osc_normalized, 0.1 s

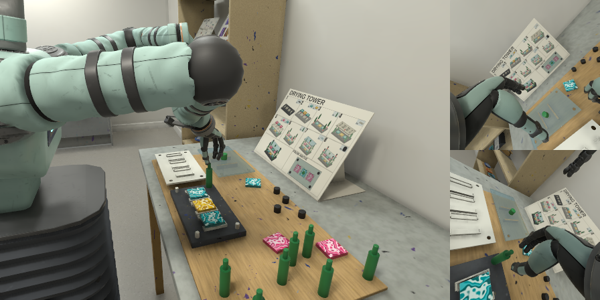R 481 -3 124, 3 1 -100, 83 55 3, 30, tips 12 18 105, 20 61 105, 5 61 105. L 523 123 271, 0 0 -100, -100 0 0, 81, tips 13 10 103, 18 -89 104, 3 -90 105. Base. Camera 228 -714 450, 35 86 -37, 93 -37 3

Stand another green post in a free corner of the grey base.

[0.047, -0.132, 0.014, -0.005, 0.008, 0.039, 0.23, 0.000, 0.000, 0.000, 0.000, 0.000, 0.000, 0.000, 0.000, 0.000, 0.000, 0.000, 0.000, 0.000, 0.000, 0.000, -1.00, 0.000, 0.000, 0.000, 0.000, 0.000, 0.000, 0.000, 0.000, 0.000, 0.000, 0.000, 0.000]
